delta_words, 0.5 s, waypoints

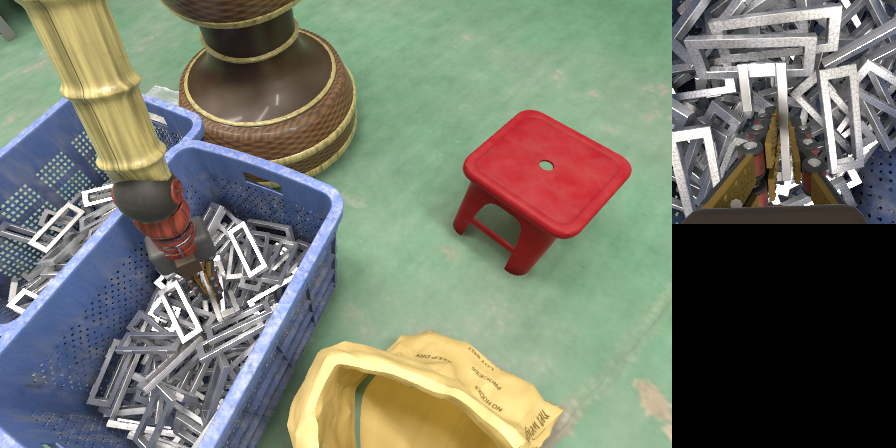R -284 671 272, -3 99 -10, -88 -8 -46, 9. Camera 880, -5 85 52, 100 6 0

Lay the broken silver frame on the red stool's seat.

R up 73 close 9
